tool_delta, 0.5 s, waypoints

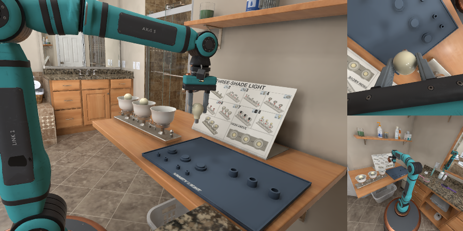R 95 175 743, 1 100 0, -99 1 -15, 43. Base. Camera 1156, 1 26 97, 100 -5 0

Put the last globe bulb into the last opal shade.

R331591469500499434490 B500500500
